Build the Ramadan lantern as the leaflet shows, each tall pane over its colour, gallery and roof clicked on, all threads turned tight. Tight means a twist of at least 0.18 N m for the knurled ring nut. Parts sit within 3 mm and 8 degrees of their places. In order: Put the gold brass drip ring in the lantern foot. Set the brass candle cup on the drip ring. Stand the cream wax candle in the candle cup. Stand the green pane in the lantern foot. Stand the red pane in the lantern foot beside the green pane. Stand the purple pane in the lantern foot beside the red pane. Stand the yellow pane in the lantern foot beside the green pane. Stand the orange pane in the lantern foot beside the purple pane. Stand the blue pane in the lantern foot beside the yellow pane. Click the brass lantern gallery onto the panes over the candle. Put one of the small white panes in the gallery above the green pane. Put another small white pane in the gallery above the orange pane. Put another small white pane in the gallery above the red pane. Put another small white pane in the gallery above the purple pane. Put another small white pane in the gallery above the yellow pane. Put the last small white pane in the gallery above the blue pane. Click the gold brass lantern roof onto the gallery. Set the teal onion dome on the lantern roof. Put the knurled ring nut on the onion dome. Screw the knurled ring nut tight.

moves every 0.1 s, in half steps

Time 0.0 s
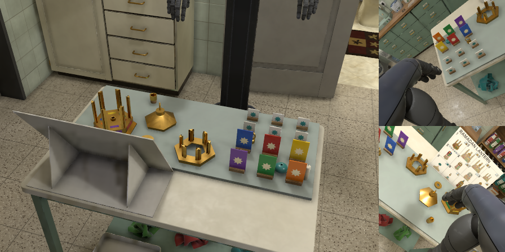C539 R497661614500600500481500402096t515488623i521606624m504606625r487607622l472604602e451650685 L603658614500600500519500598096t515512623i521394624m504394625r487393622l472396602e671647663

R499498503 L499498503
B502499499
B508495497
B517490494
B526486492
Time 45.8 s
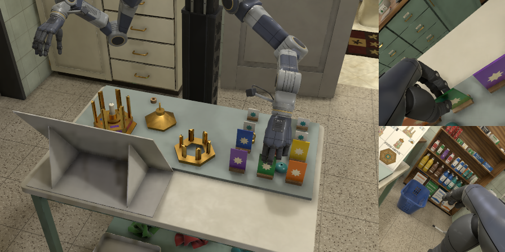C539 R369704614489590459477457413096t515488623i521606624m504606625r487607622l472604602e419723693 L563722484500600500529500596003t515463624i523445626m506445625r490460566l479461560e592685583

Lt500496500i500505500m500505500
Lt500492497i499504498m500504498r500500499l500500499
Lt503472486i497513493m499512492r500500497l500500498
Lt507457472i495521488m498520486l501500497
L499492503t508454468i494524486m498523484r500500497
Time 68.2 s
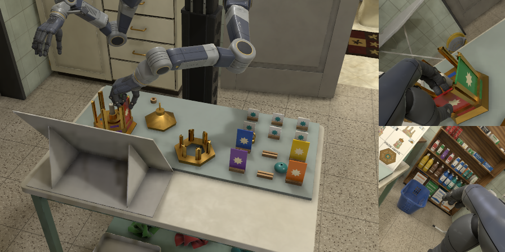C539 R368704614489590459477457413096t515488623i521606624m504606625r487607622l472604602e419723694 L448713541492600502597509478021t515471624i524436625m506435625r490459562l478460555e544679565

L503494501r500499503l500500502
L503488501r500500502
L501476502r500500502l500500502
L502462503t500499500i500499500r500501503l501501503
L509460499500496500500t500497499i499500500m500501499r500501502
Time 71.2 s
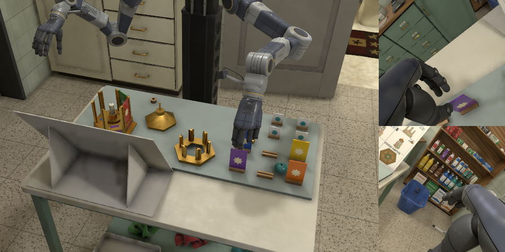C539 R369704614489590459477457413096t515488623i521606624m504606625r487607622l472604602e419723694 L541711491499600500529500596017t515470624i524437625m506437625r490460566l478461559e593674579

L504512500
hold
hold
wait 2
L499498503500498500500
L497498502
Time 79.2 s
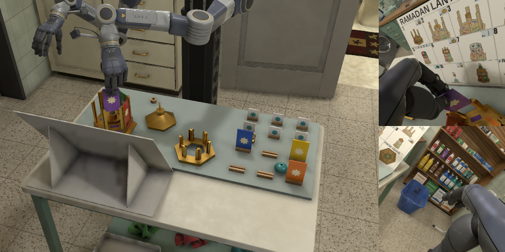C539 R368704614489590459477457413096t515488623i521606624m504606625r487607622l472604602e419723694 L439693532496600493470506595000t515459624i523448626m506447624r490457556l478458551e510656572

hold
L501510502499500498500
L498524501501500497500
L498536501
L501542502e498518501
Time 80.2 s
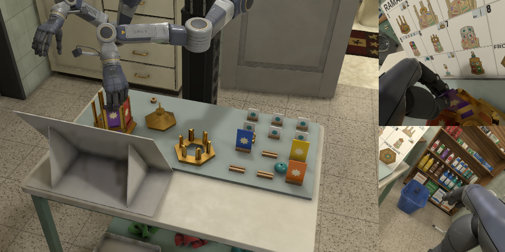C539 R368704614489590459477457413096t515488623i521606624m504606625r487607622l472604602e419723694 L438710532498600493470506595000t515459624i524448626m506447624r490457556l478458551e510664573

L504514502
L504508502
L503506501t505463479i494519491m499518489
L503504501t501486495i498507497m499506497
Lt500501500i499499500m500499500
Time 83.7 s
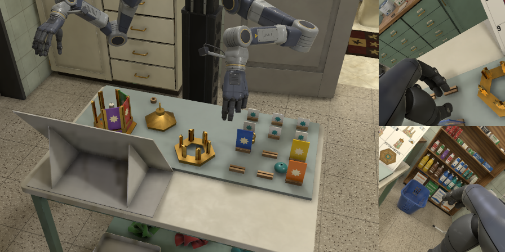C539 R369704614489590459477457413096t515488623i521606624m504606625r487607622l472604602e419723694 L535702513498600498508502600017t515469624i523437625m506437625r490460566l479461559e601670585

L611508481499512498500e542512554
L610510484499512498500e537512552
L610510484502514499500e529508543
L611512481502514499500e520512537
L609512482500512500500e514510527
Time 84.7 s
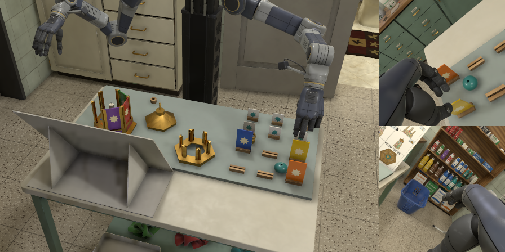C539 R369704614489590459477457413096t515488623i521606624m504606625r487607622l472604602e418723694 L589710502500600500529500596017t515469624i523437625m506437625r490460566l479461559e612676601

L518516498e500500500
L503510501
hold
L499498503
hold
hold
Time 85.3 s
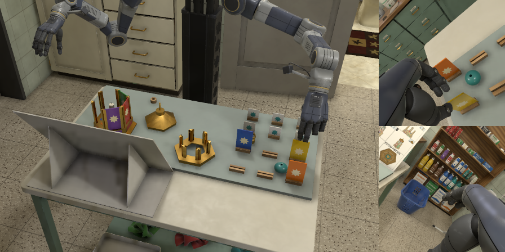C539 R369704614489590459477457413096t515488623i521606624m504606625r487607622l472604602e418723694 L592712502500600500530500595017t515469624i523437625m506437625r490460566l479461559e612676601

hold
L497498502
L495498503
hold
hold
L499512503
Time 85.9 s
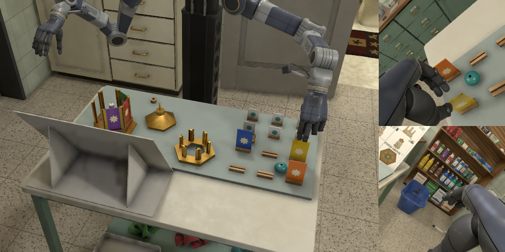C539 R369704614489590459477457413096t515488623i521606624m504606625r487607622l472604602e418723694 L591712502500600500530500595017t515469624i523437625m506437625r490460566l479461559e612676601

L498526501
L500534500
L501536502t500497501i500503501m500505500
L499528503t500496501i500504501
L499516503t500496500i500506500m500506500
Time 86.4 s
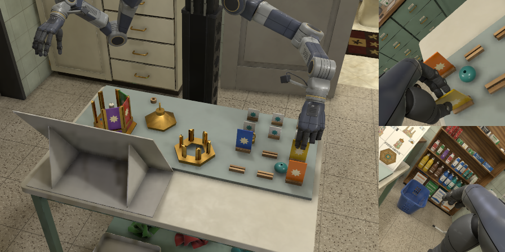C539 R369704614489590459477457413096t515488623i521606624m504606625r487607622l472604602e418723694 L591721502500600500530500595011t515466625i523439626m506441626r490460566l479461559e611681602

L499506503t500494500i500508500m500506500
L499502503t500494500i500507500m500506500
Li500507499m500506500
L501500502t500496500
Lt502480492i498511496m499509495r500500499l500500499
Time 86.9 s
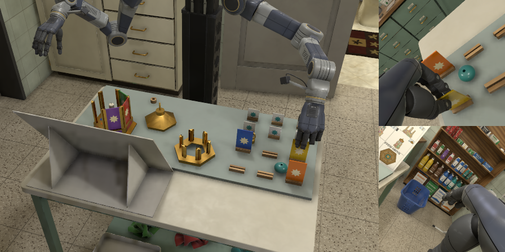C539 R369704614489590459477457413096t515488623i521606624m504606625r487607622l472604602e418723694 L591722502500600500530500595000t515462625i524448626m506448626r490460566l479461559e610681602

Lt506462479i495519491m498516489r500500497l500500497
Lt509451465i493525486m498523483
Lt508453466i493525485r500500497l501500497
L499494503t508453467i492527485m497524484r500500497l501499498
L499488503m497524483l501499498
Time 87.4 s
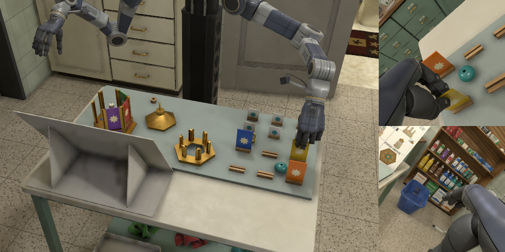C539 R369704614489590459477457413096t515488623i521606624m504606625r487607622l472604602e418723694 L591722501500600500530500595000t515459624i524448626m506448625r490460562l479460555e610681602

L499478503i492527485r500500497l500500498
L499468503
L493452507501498502500r500499497l500500498e507472496
L477432509e510462496
L458424516500496500500e510460496
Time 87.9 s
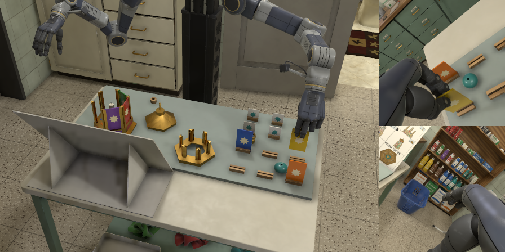C539 R369704614489590459477457413096t515488623i521606624m504606625r487607622l472604602e419723694 L588709503499600500528500596000t515459624i524449626m507448625r490459558l479460553e612676602

L435426524498494501500t508453466r500499498l500499499
L422436529499492503500
L414448532499492503500
L408456533499492503500t508453467r499499499l500499499e498470485
L406462534499490503500
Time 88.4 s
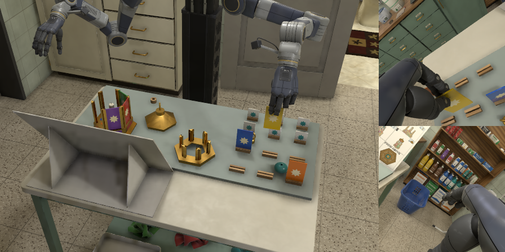C539 R369704614489590459477457413096t515488623i521606624m504606625r487607622l472604602e418723694 L565694511498600499521502598000t515459624i524449626m507448625r490458556l478458551e613668600

L404468535499490503500
L403470534499490503500
L402474535500490504500e475472459
L402478535499490503500e470468455
L403482536499490503500e466468453
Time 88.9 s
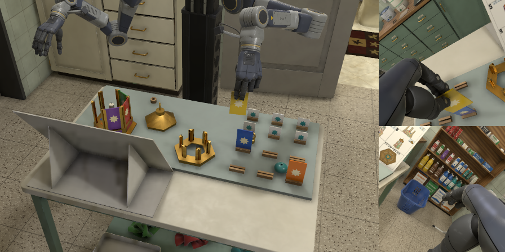C539 R369704614489590459477457413096t515488623i521606624m504606625r487607622l472604602e419722693 L539687520496600497511503599000t515459624i524449626m507448625r490458556l478458551e608661591

L403482536499490503500
L401482538499490503500
L400486536499490503500e441472442
L402488535499490503500e432468443
L401488538499490503500e420472443
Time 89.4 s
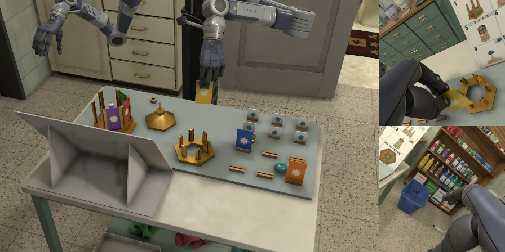C539 R368703614489590459477457413096t515488623i521606624m504606625r487607622l472604602e418723694 L511684530494600496502504600000t515459624i524449626m507448625r490458556l478458551e593653577

L401488538499490503500e413478446
L402492535499490503500e405476453
L402494535499490503500e398476460
L401494538499490503500e395482466
L401494538498490504500e390486474
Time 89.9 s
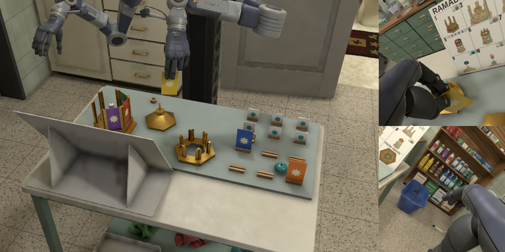C539 R368704614489590459477457413096t515488623i521606624m504606625r487607622l472604602e418723694 L484682540492600494492505600000t515459624i524449626m507448625r490458556l478458551e566647565

L403496536497490502500e386488483
L403498536498492501500e388484494
L403500536499492503500e391470506
L403500536498490504500e393472514
L403500536497490502500e390488520
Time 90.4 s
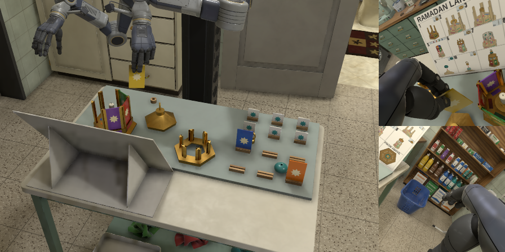C539 R368704614489590459477457413096t515488623i521606624m504606625r487607622l472604602e419723694 L456682550491599492482507598000t515459624i524449626m507448625r490458556l478458551e536641565

L406504534498490501500e392502527
L412506533498490504500e402504532
L423510528498492504500
L439512523498494501500
L461512517
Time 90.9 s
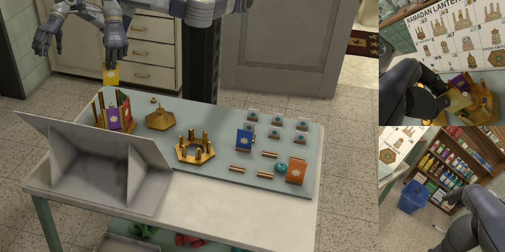C539 R368704614489590459477457413096t515488623i521606624m504606625r487607622l472604602e419723694 L435685558491599490475508596000t515459624i524449626m507448625r490458556l478458551e511642573

L482512509499498503500
L495510503
L501504502
hold
hold
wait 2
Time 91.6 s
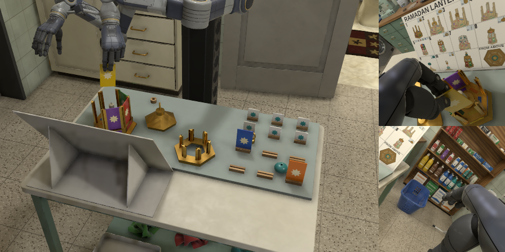C539 R368704614489590459477457413096t515488623i521606624m504606625r487607622l472604602e419723694 L433686558490599489474508596000t515459624i524449626m507448625r490458556l478458551e508644575

L506498501
L507498500t509453467m497525483r500499500
hold
hold
hold
L501504502500498500500
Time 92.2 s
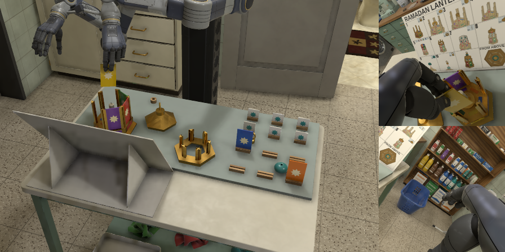C539 R368704614489590459477457413096t515488623i521606624m504606625r487607622l472604602e419723694 L434686558490599489474508596000t515459624i524448626m506448625r490457556l478458551e509644575

L501510502498496501500
L503510501
L504508502
L504508502501500502500
L503508501
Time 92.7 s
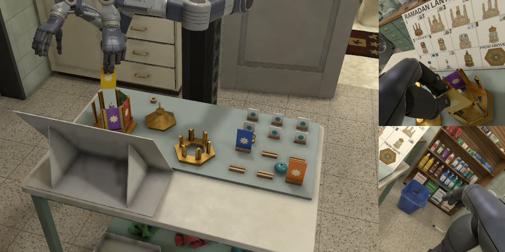C539 R368704614489590459477457413096t515488623i521606624m504606625r487607622l472604602e419723694 L433689558489599489472508596000t515459624i524448626m506448625r490457556l478458551e508646574

L503506501
L504506502
L507504503
L508502502
L503504501501500494500
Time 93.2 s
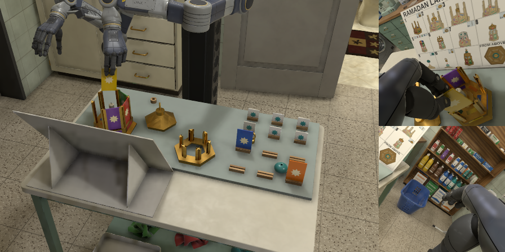C539 R368704614489590459477457413096t515488623i521606624m504606625r487607622l472604602e419723694 L434691558489599489472508596000t515459624i524448626m506448625r490457556l478458551e509647574

L496506500503500489500
L490510499503500486500
L492512498503498486500
L497508499
hold
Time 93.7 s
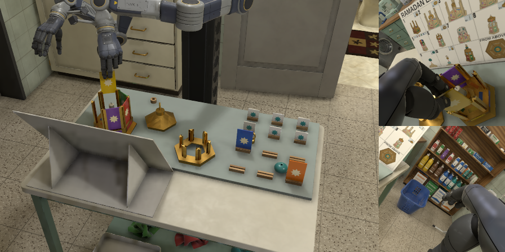C539 R368704614489590459477457413096t515488623i521606624m504606625r487607622l472604602e419723694 L432693558499600492472508596000t515459624i524448626m506448625r490457556l478458551e503648578

hold
L501508502502500499500i491528484
L498522501501500497500e488504507
L498534501
L500542500
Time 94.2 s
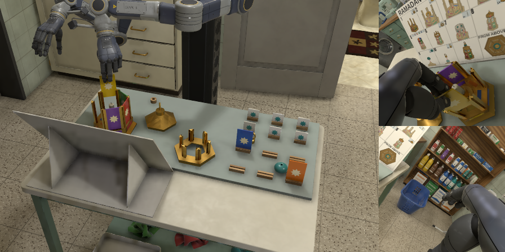C539 R368704614489590459477457413096t515488623i521606624m504606625r487607622l472604602e419723694 L431698558501600492472508596000t515459624i524449626m506448625r490457556l478458551e502649578

L503546501
L506546501
L504542502500500500500
L503534501
L501524502
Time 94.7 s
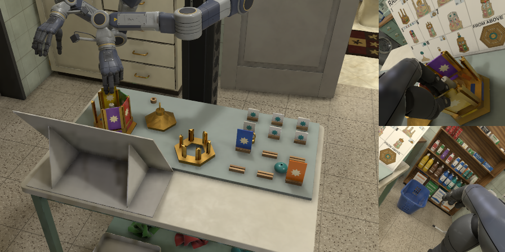C539 R368704614489590459477457413096t515488623i521606624m504606625r487607622l472604602e419723694 L432710558501600492473508596000t515459624i524449626m506448625r490457556l478458551e502656578

L501514502
L504510502
L504506502t507462479i493521489m498520488
L503502501t502486495i498508497m499507496
L503500501t500501500i500499500m500499500
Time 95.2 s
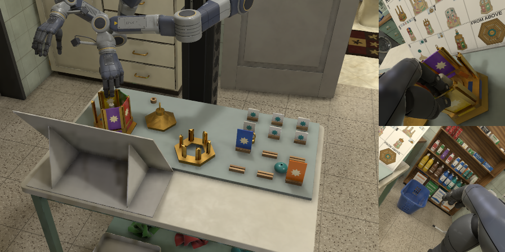C539 R368704614489590459477457413096t515488623i521606624m504606625r487607622l472604602e419723694 L432713558501600492472508596000t515460624i525449626m506448625r490457556l478458551e501658578

Lt500502500i500498500m500498500
Lt500502499i499497500m500497500
Lt500503499i500496499m500496499
Lt500510499i500488499m500489499r500502503l500502504
Lt500509500i499490500m500491500r500501503l500501503
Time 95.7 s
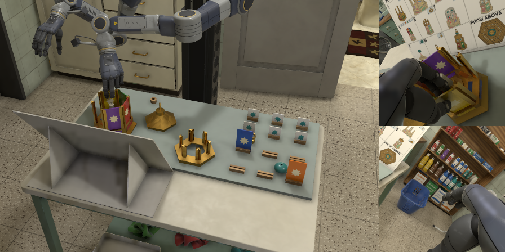C539 R368704614489590459477457413096t515488623i521606624m504606625r487607622l472604602e419723694 L432713558501600492473508596009t515466624i525442625m506441625r490457557l478459552e502658578

Lt500506500r500502506l501502505
Lt500501501r500500504l501500503
L503494501r500500504l500500503
L503488501r500500502l500500502
L501474502i500501500r500500502e501480502
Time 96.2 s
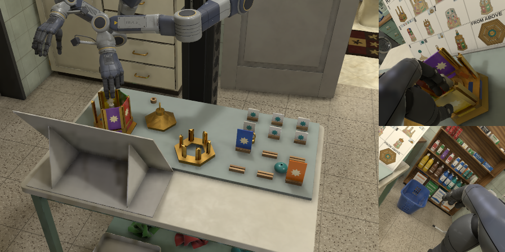C539 R368704614489590459477457413096t515488623i521606624m504606625r487607622l472604602e419723694 L432712557501600492473508596021t515471624i523435626m506435625r490459563l478460557e502657578

L504460502t500499500m500501500r500501503l501501502
L512456497500502500500r500500502
L526462489t500499500r500501501
L551470476502506499500
L577476464502508499500e580482455
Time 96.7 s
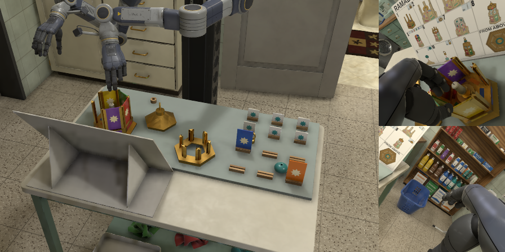C539 R368704614489590459477457413096t515488623i521606624m504606625r487607622l472604602e419723694 L437702555501600492475508596019t515470625i523436626m506436625r490460566l479461559e508651574

L593482457503510501500e595484453
L597488455503510501500e604488459
L598492454502510499500e605490468
L598494454502510499500e606494477
L597496452500510500500e611494486
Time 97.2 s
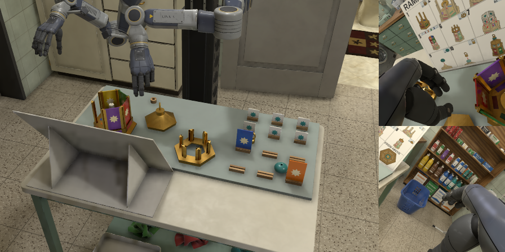C539 R368704614489590459477457413096t515488623i521606624m504606625r487607622l472604602e419723694 L462699542500600494484506599018t515470625i523436626m506436625r490460566l479461559e536648563

L597498452500510500500e612498495
L598500454502510499500e610500503
L598500454503510501500e608504511
L598500454503510501500e603504519
L598502454502510499500e598504526
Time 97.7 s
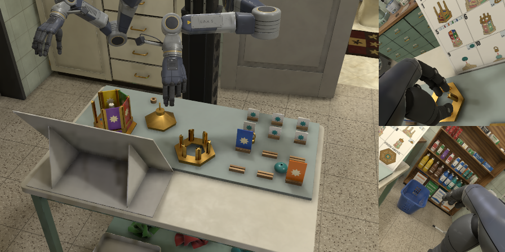C539 R368704614489590459477457413096t515488623i521606624m504606625r487607622l472604602e419723694 L488699528499600495494505600018t515470625i523436626m506436625r490460566l479461559e566648565

L598504454502510499500e593506532
L598504454500510500500e589510537
L597504452500510500500e581512540
L597504452502510499500e572514540
L598504454502510499500e563514541
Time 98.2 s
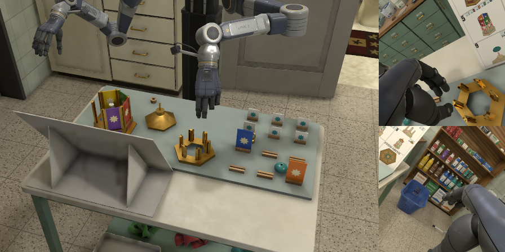C539 R368704614489590459477457413096t515488623i521606624m504606625r487607622l472604602e419723694 L515701514500600497504503600018t515470625i523436626m506436625r490460566l479461559e589650574

L597506455500510500500e556514541
L595506453500510500500e546516537
L595506453502510499500e535516530
L598508454502510499500e527518525
L598508454500510500500e523522521
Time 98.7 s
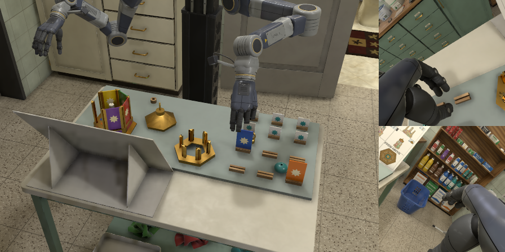C539 R368704614489590459477457413096t515488623i521606624m504606625r487607622l472604602e418723694 L541703500500600498514502599018t515470625i523436626m506436625r490460566l479461559e601655583

L597508455500510500500e516522514
L597510455500510500500e508524509
L597512455500510500500e500524500
L594512454499510498500e491522489
L589514457501510497500e483520484
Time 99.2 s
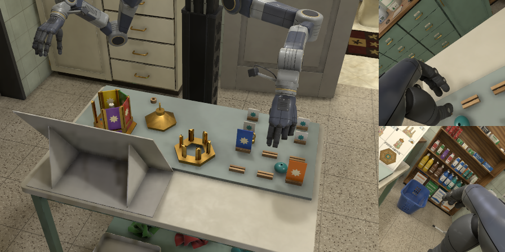C539 R369704614489590459477457413096t515488623i521606624m504606625r487607622l472604602e419723694 L567706487499600499523501597018t515470625i523436626m506436625r490460566l479461559e603661585

L583514459501510497500e475518478
L571514466499508498500e474514476
L554516476499506498500e476510480
L532514487e482504483
L514514496
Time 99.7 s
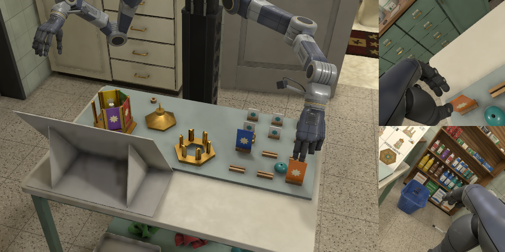C539 R369703614489590459477457413096t515488623i521606624m504606625r487607622l472604602e419723694 L584711478500600500529500596018t515470625i523436626m506436625r490460566l479461559e596664580

L506510501
L501504502500500500500
hold
hold
hold
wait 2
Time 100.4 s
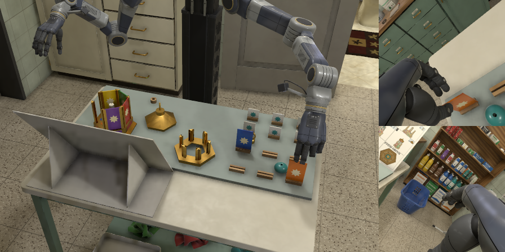C539 R369704614489590459477457413096t515488623i521606624m504606625r487607622l472604602e419723694 L584713478500600500529500596018t515470625i523436626m506436625r490460566l479461559e596665579

L498498504
hold
L498498504
hold
hold
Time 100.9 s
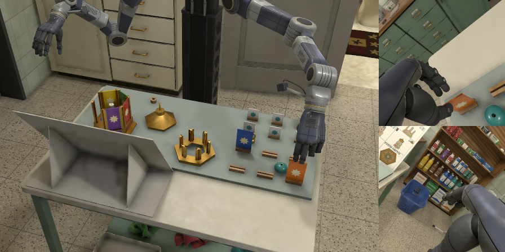C539 R369704614489590459477457413096t515488623i521606624m504606625r487607622l472604602e419723694 L584712478500600500529500596018t515470625i523436626m506436625r490460566l479461559e596665580

L501510502
L501524502
L498534501
L498534501t500496500i500505500m500504500
L499526503t500495500i500506500m500505500
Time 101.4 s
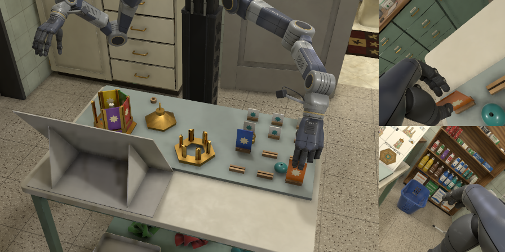C539 R369704614489590459477457413096t515488623i521606624m504606625r487607622l472604602e419723694 L584718478500600500529500596018t515470625i523436626m506436625r490460566l479461559e595668579

L499514503t500495500i500506500m500505500
L499506503t500495500i500506500m500505500
L499504503t500495500i500506500m500505500
Lt500495500i500507500m500505500
Lt500495500m500505500
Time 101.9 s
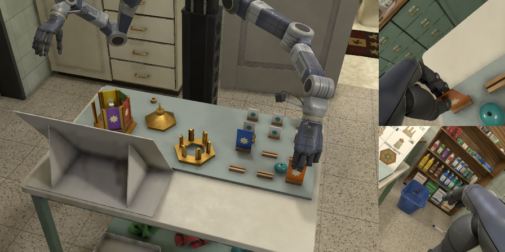C539 R369704614489590459477457413096t515488623i521606624m504606625r487607622l472604602e419723694 L584722478500600500529500596001t515462625i524446626m506445626r490460566l479461559e595670579

Lt501490496i499506497m500504497
Lt503470485i496515492m499512492r500500498l500499498
Lt507456471i494523487m498519487r500500497l501500497
L499492503t508454467i493526485m498522486r500500497l501500497
L499482503i493527485r500500497l501499498
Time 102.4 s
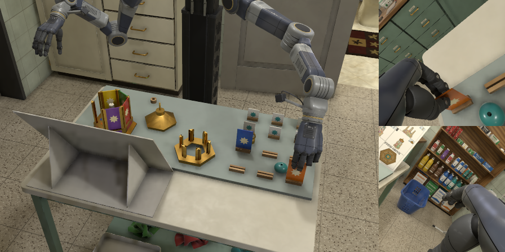C539 R369704614489590459477457413096t515488623i521606624m504606625r487607622l472604602e419723694 L584722478500600500529500596000t515458624i523447625m506447624r490460563l479461557e595670580

L499472503t508455468r500500497l501500498
L494466506500502500500r500500497l500500498
L472458512498504501500m498522485r500500497l500500498e513476506
L447456521499504503500e517480513
L426458529501506502500r500499497l500499498e515484512
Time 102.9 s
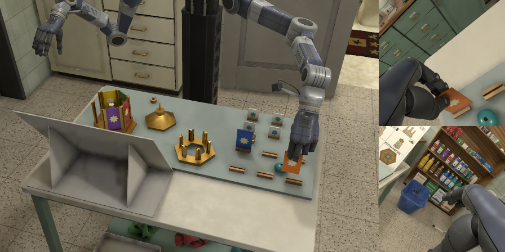C539 R369704614489590459477457413096t515488623i521606624m504606625r487607622l472604602e419723694 L578713480500600499531501595000t515458623i524447626m506447624r490460559l479460554e598665581

L409460532499508503500e510482505
L402466535499510503500
L398468537499510503500r500499499l500499499
L400470536499508503500e495482491
Re499500498 L400472536500508504500e491480489
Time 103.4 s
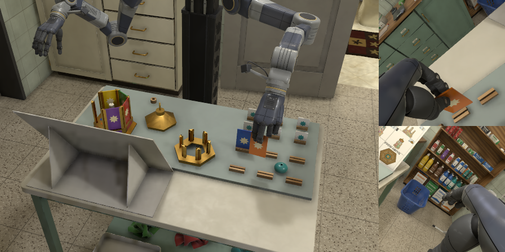C539 R369704614489590459477457413096t515488623i521606624m504606625r487607622l472604602e418723694 L552704489498600499539502592000t515458623i524447626m506447624r490459557l478459551e600661582

L398474537500510504500r499499499e486482485
Re503496498 L398474537499510503500
L401478538501510502500
L398476537500510504500
L398478537500510504500
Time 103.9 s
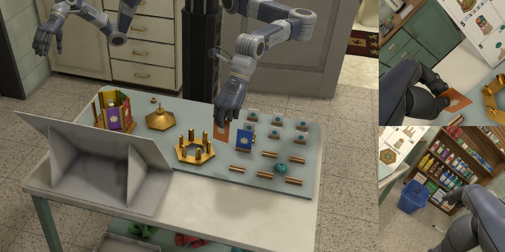C539 R369704614489590459477457413096t515488623i521606624m504606625r487607622l472604602e419723693 L524697499495600499547503588000t515458623i524447626m506447624r489458556l478458551e595656578

L400478536499510503500
L398478537499508503500e456480471
L398480537500508504500e451480469
L398480537500510504500e450484472
L400482536499510503500
